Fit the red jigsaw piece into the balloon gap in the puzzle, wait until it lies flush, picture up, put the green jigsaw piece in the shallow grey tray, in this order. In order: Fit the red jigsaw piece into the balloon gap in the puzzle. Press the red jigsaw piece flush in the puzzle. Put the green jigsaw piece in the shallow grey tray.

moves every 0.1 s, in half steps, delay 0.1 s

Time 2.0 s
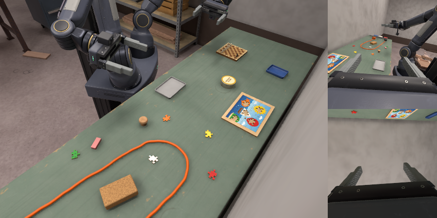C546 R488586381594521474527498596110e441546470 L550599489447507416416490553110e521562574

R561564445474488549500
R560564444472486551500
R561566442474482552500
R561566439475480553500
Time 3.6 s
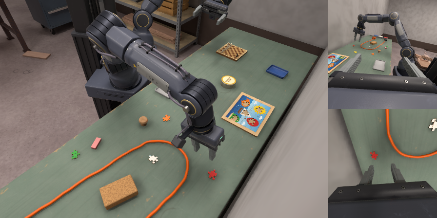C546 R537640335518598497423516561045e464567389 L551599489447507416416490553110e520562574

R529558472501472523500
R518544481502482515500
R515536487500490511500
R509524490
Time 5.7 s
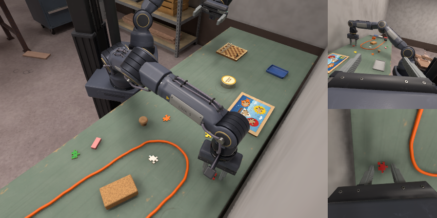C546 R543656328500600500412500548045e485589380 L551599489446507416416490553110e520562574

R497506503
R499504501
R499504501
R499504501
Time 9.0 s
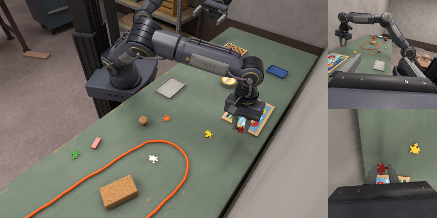C546 R572643365512599490419515556028e489574393 L550599489446507416416490553110e520562574

R550520579512506514500
R536528558509504511500
R524532541509502508500
R514528526506500505500
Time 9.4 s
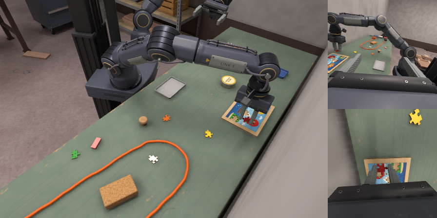C546 R582648379502600498420503560028e503581398 L551599489446507416416490553110e520562574

R509520519503500503500
R503512511501500501500
hold
hold
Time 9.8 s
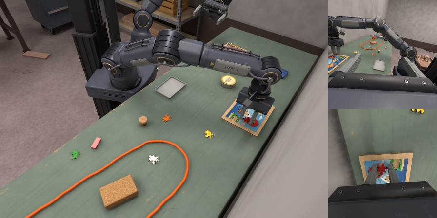C546 R583652382500600500420500560028e507584399 L551599489446507416416490553110e520562574

hold
R512500505
R524504509
R530506511
R527506512500502500500
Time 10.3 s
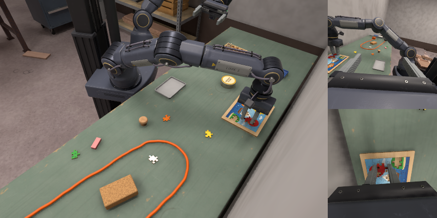C546 R586652383500600500420500560028e510586401 L550599489446507416416490553110e520562574

R519506509
R513506507
R506506503
R501506501
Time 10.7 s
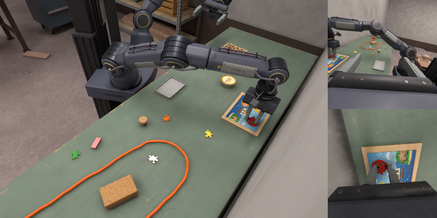C546 R591654384500600500421500561028e514591403 L551599489446507416416490553110e520562574

hold
R497500500
hold
hold
hold
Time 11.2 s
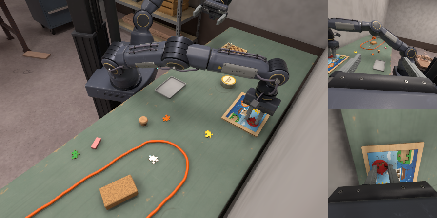C546 R591655384500600500421500561028e515591403 L551599489446507416416490553110e520562574

R499502501
R497506503
R497506503
R496502502
hold
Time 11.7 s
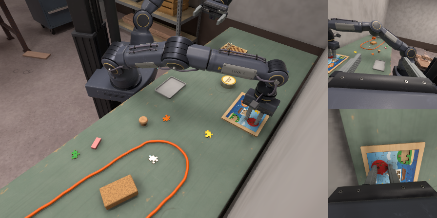C546 R591656385500600500421500561028e515591403 L551599489446507416416490553110e520562574

R497500500
R499500499
R500500500
hold
R500500503
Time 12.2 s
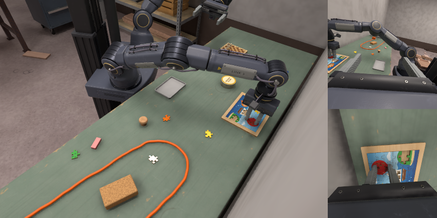C546 R591656384500600500421500561028e515592403 L550599489446507416416490553110e520562574

hold
R499500501
hold
hold
R497500500500500500507
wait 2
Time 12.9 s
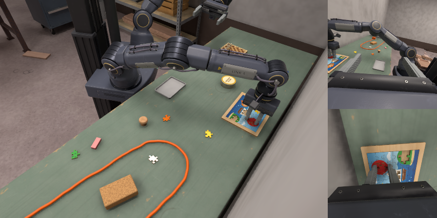C546 R591656385500600500421500561028e515592403 L551599489446507416416490553110e520562574

hold
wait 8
R492478500
R483454498500498500500e486482495
R463438493499492499500
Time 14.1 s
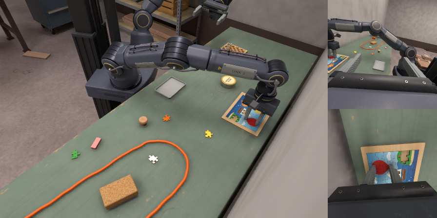C546 R591655384500600500421500561035e514591403 L551599489446507416416490553110e520562574

R441440484494488497516
R415454477491484498500
R400474473490482496500
R390488472490482496500
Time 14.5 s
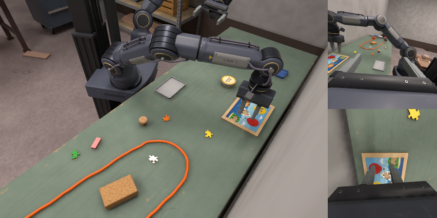C546 R580644381502600497416503554045e502579399 L550599489446507416416490553110e520562574

R391494474490482496500
R390496472490482496500e398446499
R393496472488482495500e401452507
R393494472487482496500
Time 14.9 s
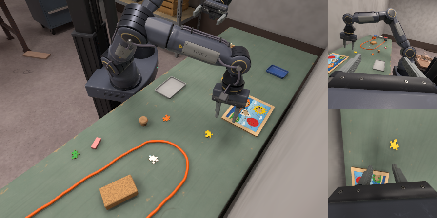C546 R558643376506599489410510542051e480564398 L550599489446507416416490553110e520562574

R390494472487482496500
R390496472490482496500
R390496472490482496500
R388496471489482498500
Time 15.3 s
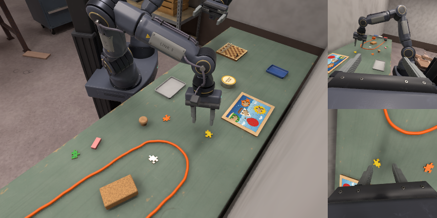C546 R536642370511598482406516529051e461555404 L550599489446507416416490553110e520562574

R390496472489484498500
R390496472490484499500
R391496474492484500500
R387498472493482502500
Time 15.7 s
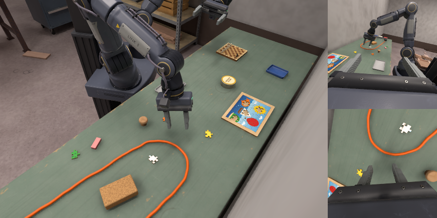C546 R514642364516596476403520516051e448548417 L550599489446507416416490553110e520562574

R388500474495482506500
R390500472496482507500
R390502475496484507500
R388502474496484507500
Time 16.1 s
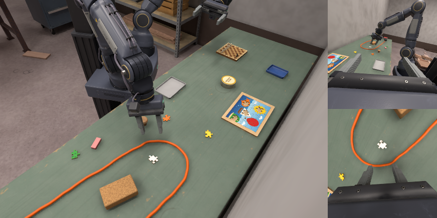C546 R491642358516595474402518503051e443545428 L550599489446507416416490553110e520562574

R386502474495482509500
R388500474496482510500
R388500474496484510500
R388500474496484507500
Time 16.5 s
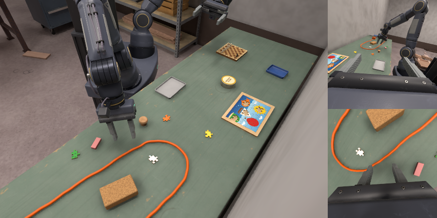C546 R469642353514595473401513491051e442544432 L550599489446507416416490553110e520562574

R388502474496484507500
R386508474495482509500
R393514475496482510500
R408522478496484507500
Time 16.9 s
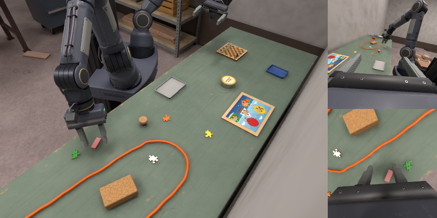C546 R446643347513595472402507480051e444545429 L551599489446507416416490553110e521562574

R429532483496488507500
R450534489496492507500
R467532494
R479526497
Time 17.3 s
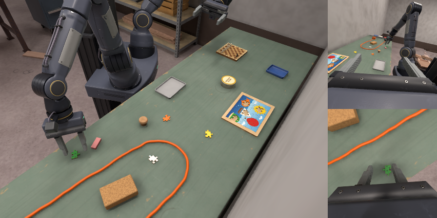C546 R431649343511595471404502471051e446547420 L550599489447507416416490553110e521562574

R486520498499500501500
R490508499
hold
hold
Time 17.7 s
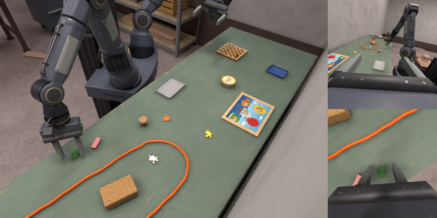C546 R428653342509595470404500470051e448549415 L550599489446507416416490553110e521562574

hold
R501502501
R501506501500502500500
R500508500
R500508500500502500500
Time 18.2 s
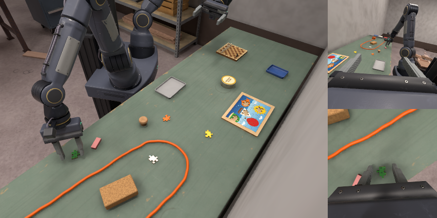C546 R428654342509595470404500471051e448549415 L550599489446507416416490553110e521562574

R500510500500504500500
R501510501
R500508500500502500500
R500506500
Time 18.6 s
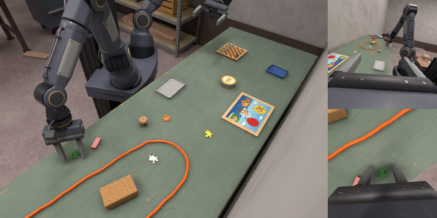C546 R428656342508595470404500473051e448549414 L550599489446507416416490553110e521562574

R500506500
R499506501
R499504501
R499498501
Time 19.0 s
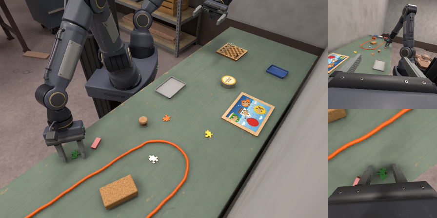C546 R428657342508595470404500473051e448550413 L551599489446507416416490553110e521562574

hold
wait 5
R497498500500500500467
hold
hold
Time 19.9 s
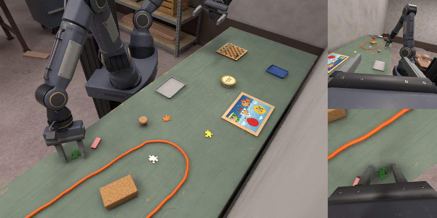C546 R428657342508595470404500473051e448550413 L550599489446507416416490553110e521562574

hold
hold
hold
hold
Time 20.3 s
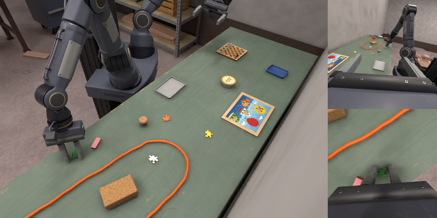C546 R428657342508595470404500473024e448550413 L550599489446507416416490553110e521562574

hold
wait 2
R503476506
R510452512
R528436523499494501500
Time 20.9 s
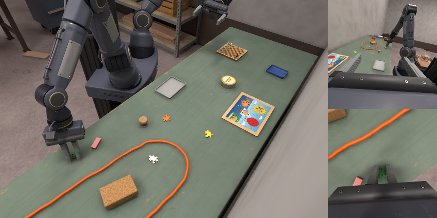C546 R429656342508595470404500473019e448549414 L550599489446507416416490553110e521562574

R547438535500488503500
R571452546499482504500
R589470554499480504500
R599486555499480504500
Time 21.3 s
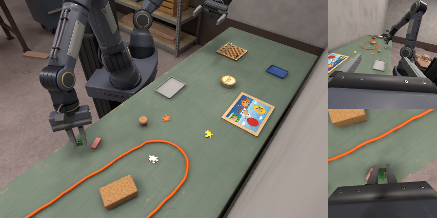C546 R438644348508595470406498466019e443544430 L550599489446507416416490553110e521562574

R602492558500480506500
R600496562500480506500
R598496568500480503500
R590498574501482501500
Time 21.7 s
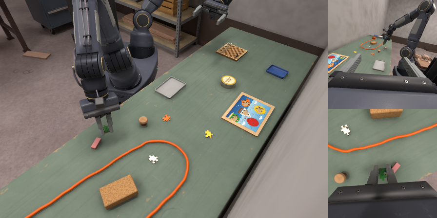C546 R458642360508595470412493453019e439543441 L551599489446507416416490553110e521562574

R584500583501482501500e489500542
R575500590501482499500e488502546
R568500595501482499500
R567502599503482497500
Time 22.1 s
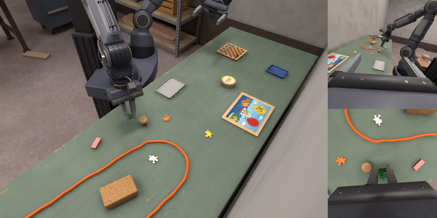C546 R476642376511595472418492443019e437543450 L551599489446507416416490553110e521562574

R564502596503482497500
R565502598503482497500
R565502601501480499500
R565502598503482497500
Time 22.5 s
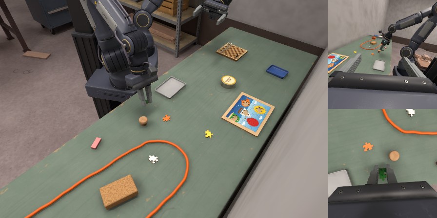C546 R489642396515595474426493433019e432545457 L551599489446507416416490553110e521562574

R567502599503482497500
R565504598504482498500e508496486
R565508598504480498500
R562516587504482496500
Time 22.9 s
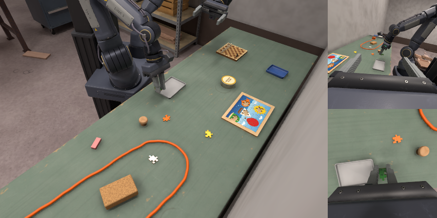C546 R503643416518595476435493424019e431545457 L551599489446507416416490553110e521562574

R554524571505486494500
R540532551507490493500
R527532533507492493500
R519528520505496494500
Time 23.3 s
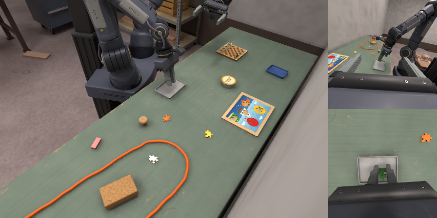C546 R513648431523595480443496418019e439543451 L551599489447507416416490553110e520562574

R513520515504498496500
R506510508
hold
R500498500501500499500
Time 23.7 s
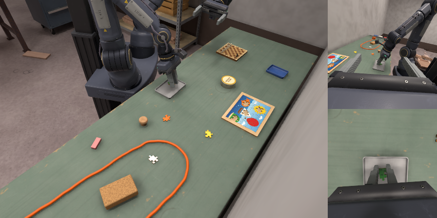C546 R516652434526595482445499416019e445542449 L551599489447507416416490553110e520562574

hold
R499500499
R499504499
R499508499
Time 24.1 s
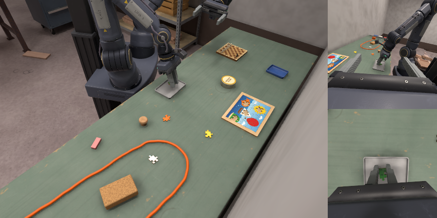C546 R516652434526595483445500416019e445542449 L551599489446507416416490553110e520562574

R499510499
R497510500
R497510500
R497508500
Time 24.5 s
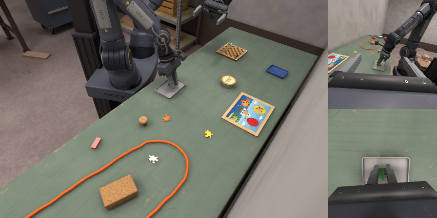C546 R516654434526595483445500416019e447542449 L551599489446507416416490553110e520562574

R499508499
R500506500
R497506500
R497498500
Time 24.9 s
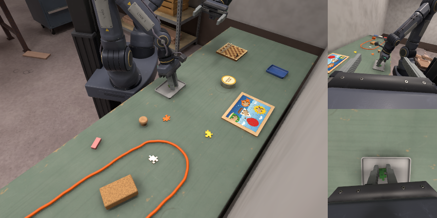C546 R517656434526595483445500416020e449542450 L551599489446507416416490553110e520562574

hold
hold
hold
hold
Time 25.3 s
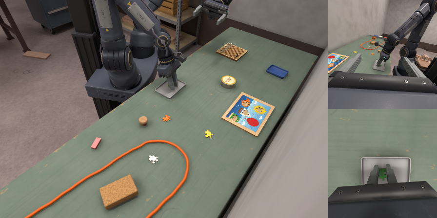C546 R516656434526595483445500416019e449542450 L551599489446507416416490553110e520562574

hold
R497500500500500500509
hold
R500498500
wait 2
R497498500
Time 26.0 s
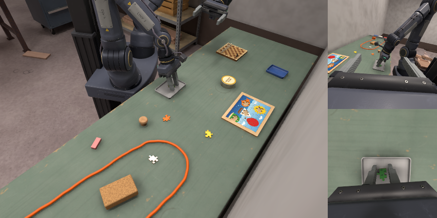C546 R517656434526595483445500416028e449542450 L551599489446507416416490553110e520562574

hold
hold
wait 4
R499500499
hold
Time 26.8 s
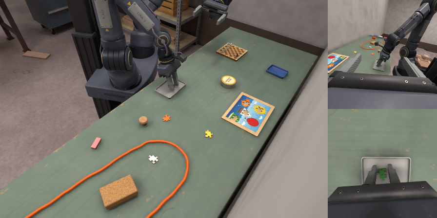C546 R516656434526595483445500416028e449542450 L551599489446507416416490553110e520562574

hold
R497496500
R497478500
R497458497
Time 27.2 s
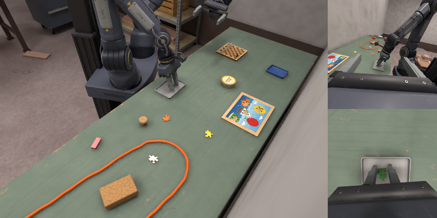C546 R516656434526595483445500416028e449542450 L551599489446507416416490553110e520562574

R498434493501500499500e435508494
R495422485504500498500e428512505
R493420475510498495500e429514506
R490426464513498495500
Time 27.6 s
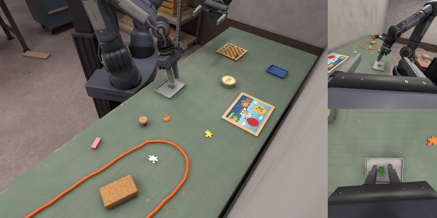C546 R516642432527595485445502416028e437544448 L550599489446507416416490553110e520562574

R491442462513498495500
R493460469510498495500
R495478482
R495490493
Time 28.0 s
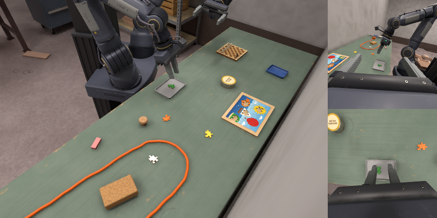C546 R515631425531595494447512416028e428546449 L551599489446507416416490553110e521562574

hold
hold
hold
hold
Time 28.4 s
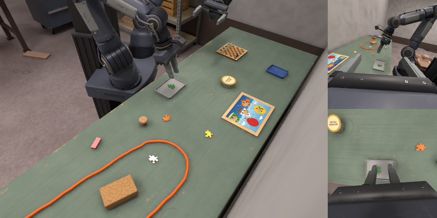C546 R515631425531595494447511416028e427546449 L551599489446507416416490553110e521562574

hold
hold
hold
hold
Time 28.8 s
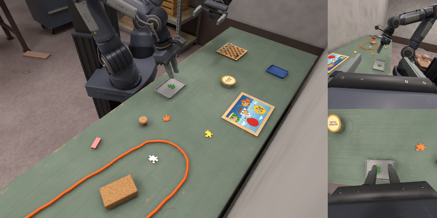C546 R515631425531595493447511416028e427546449 L551599489446507416416490553110e521562574

hold
hold
hold
hold
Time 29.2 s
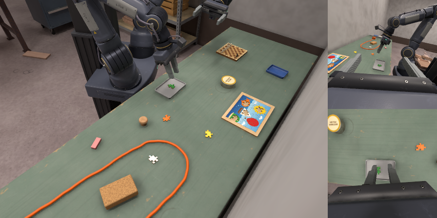C546 R515631425531595493447511416028e427546449 L551599489446507416416490553110e521562574

hold
hold
hold
hold
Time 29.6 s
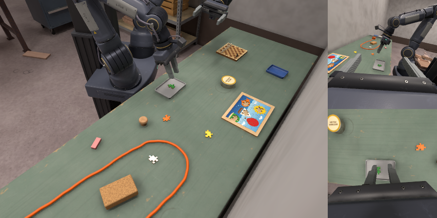C546 R515631425531595493447511416028e427546449 L551599489446507416416490553110e521562574

done
